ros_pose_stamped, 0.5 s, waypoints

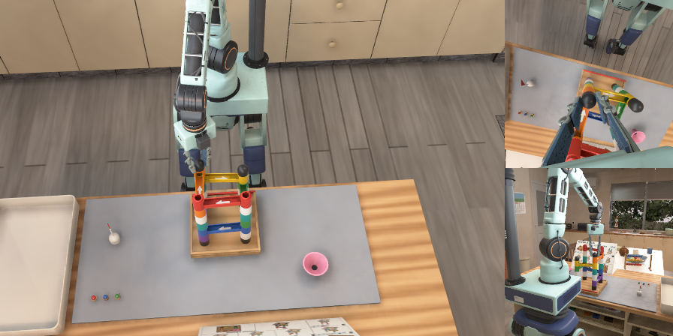R 380 -64 288, 1 -1 -100, -50 87 -1, 31. Base. Camera 1231 16 1541, -55 5 -83, 7 100 1
pose: {position: {x: 0.3796, y: -0.0644, z: 0.2881}, orientation: {x: -0.258, y: 0.966, z: -0.007, w: 0.001}}
gripper: {position: 0.0313}
base: {forward: 0.0000, left: 0.0000, turn_left: 0.000}

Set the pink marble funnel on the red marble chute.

pose: {position: {x: 0.3794, y: -0.0640, z: 0.2866}, orientation: {x: -0.258, y: 0.966, z: -0.005, w: 0.000}}
gripper: {position: 0.0435}
base: {forward: -0.0002, left: 0.0001, turn_left: 0.000}
